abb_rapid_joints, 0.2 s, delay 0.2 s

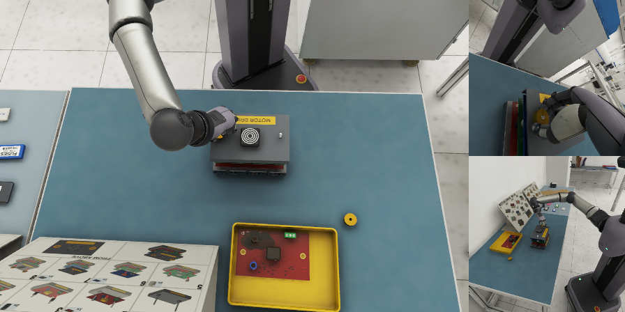R joints 138 72 35 75 -40 -98 -109, 408 -379 121, 0 0 -100, -27 96 0, 20, tips 13 23 104, 20 55 105, 5 56 105, -8 34 52. Torso joints 620. Base. Camera 711 -471 775, -34 13 -93, 47 88 -5
MoveAbsJ [137.8,71.7,35.1,75.1,-40.0,-98.0,-108.8], vmax, fine, tool0;
g_MoveTo 19.9;
Set_thumb [12.5,23.0,104.1];
Set_index [20.2,55.2,105.0];
Set_middle [4.9,55.7,105.3];
Set_ring [-8.4,34.0,52.0];
Set_torso [620.1];
Set_base [0.0,0.0,0.0];

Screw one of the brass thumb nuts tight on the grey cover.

MoveAbsJ [152.2,95.2,40.1,93.2,-62.2,-83.6,-59.9], vmax, fine, tool0;
g_MoveTo 4.7;
Set_thumb [14.5,38.5,99.3];
Set_index [18.9,46.3,102.5];
Set_middle [4.6,46.2,101.7];
Set_ring [-8.4,34.1,48.6];
